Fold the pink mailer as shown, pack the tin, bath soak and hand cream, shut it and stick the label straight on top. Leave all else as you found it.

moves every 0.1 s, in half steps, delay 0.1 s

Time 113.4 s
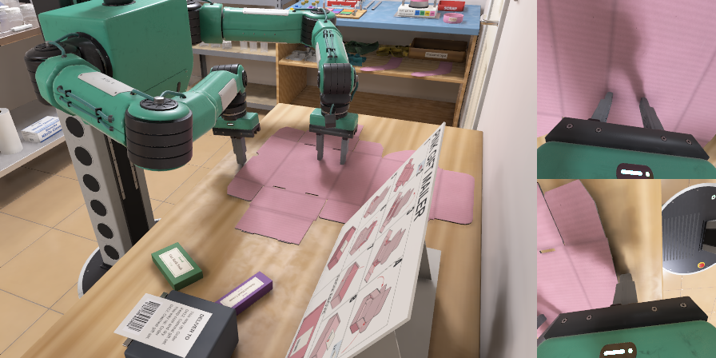C533 R478644488509599495409510539000e452578402 L535644489500600500409500541050e533582582

R515486493496500488500
R515470493491500481500
R521462493490500475500
R525460492490500473500
R531462489488500474500
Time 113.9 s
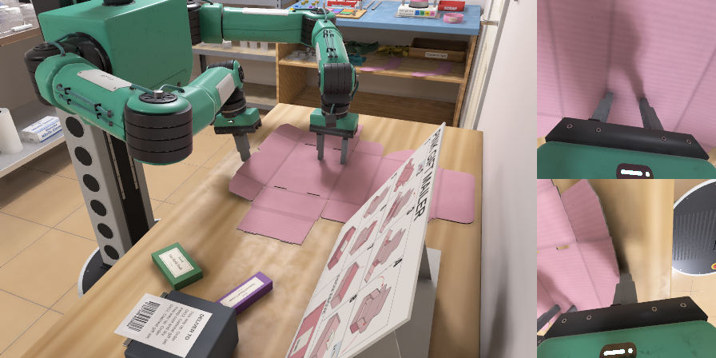C533 R481641487518598492410520539000e452575402 L535644489500600500409500541049e533582582

R534466486488500474500
R542464483487500472500e503468506
R551466480489500471500e498470502
R561476476493500479500e493480497
R565490473
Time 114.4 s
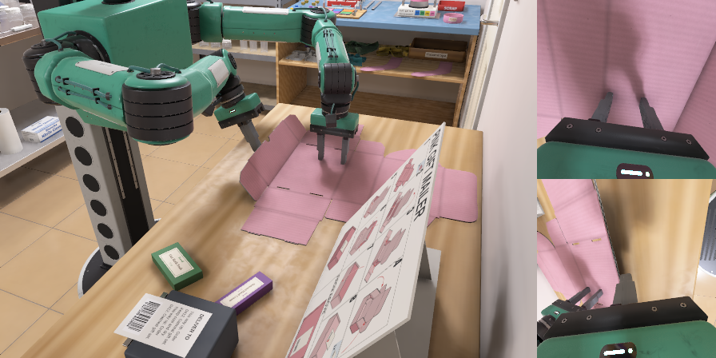C533 R489632483540590482417544535000e453567403 L535644489500600500409500541049e533581582

R566504471
R562520472
R549530476
R534528484
R517520491
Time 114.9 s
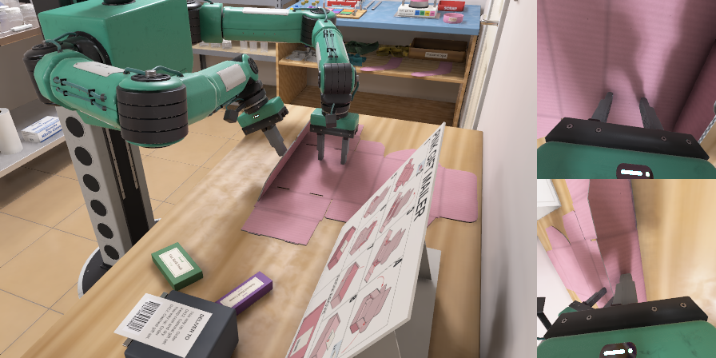C533 R504632477546587481420550534000e451568401 L535644489500600500409500541049e533581582

hold
hold
hold
R507506495500498500500
R515506492500496500500
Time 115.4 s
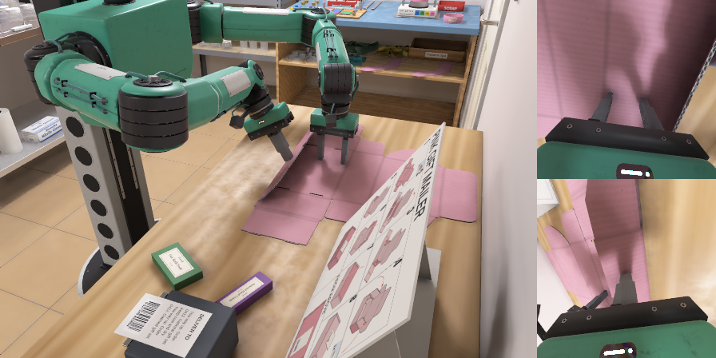C533 R508635475546586481420550534000e451570401 L535644489500600500409500541049e533581582

R513504492
hold
R504500499498500500500
hold
hold
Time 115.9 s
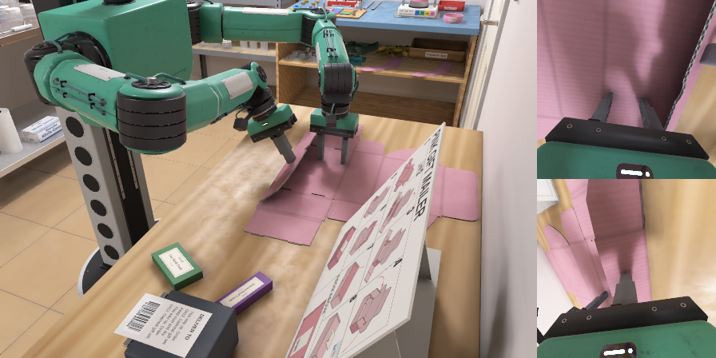C533 R509636474546587481420550532000e451570401 L535644489500600499409500541049e533582582

hold
hold
R498496500
R473478510
R445460523
R424466533e503478506
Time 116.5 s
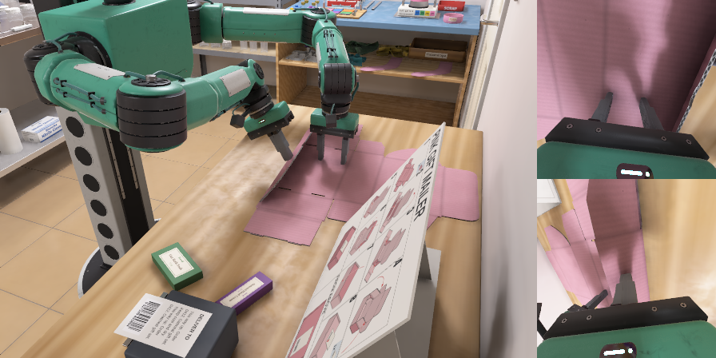C533 R506633476546587481420550532000e451569401 L535644489500600500409500541049e533581582

R416486532500500502511e505486505
R416510508503500506500
R423524474506500513522
R428528441507500521500
R432526420510500525519
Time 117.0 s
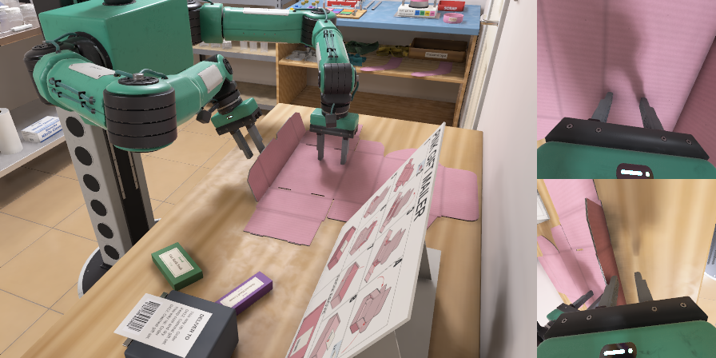C533 R486633476541590484417544533030e447568398 L535644489500600500409500541049e533582582

R441528410510500525500e378510423
R449530413510500525503
R468522438507500517500
R483514468504500510500
R494504491501500504500
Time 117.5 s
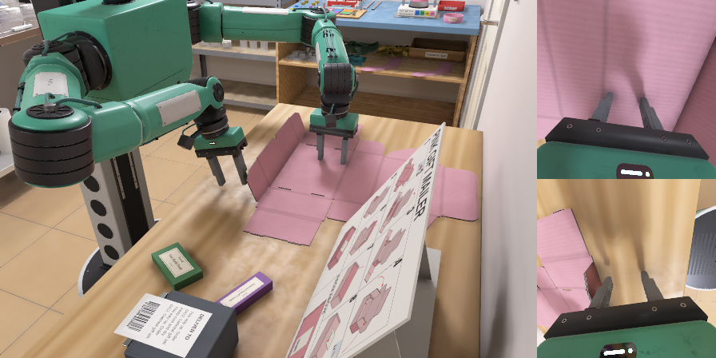C533 R474640457524597491410525536052e420571381 L535644489500600500409500541049e533581582

hold
hold
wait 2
L496494503
L498484502
R500498500 L506486501500494500500
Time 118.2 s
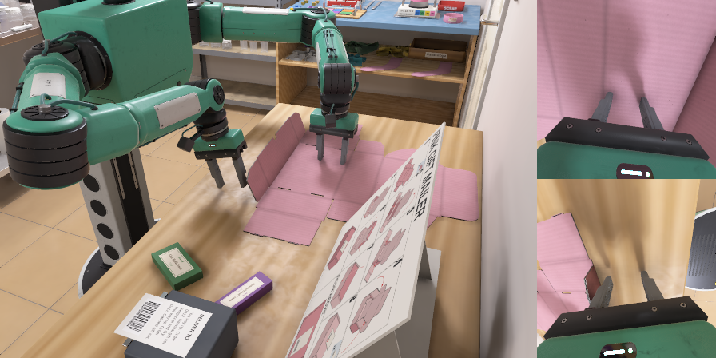C533 R474640456522597491410524536052e419571380 L535643489500600500409500541050e533581582

R503496495 L512500502500488500500
R522498484500498500500 L510514500
R540498473500498500510 L504518501
R552496471500498500500 L498512500
R555492479500498500516
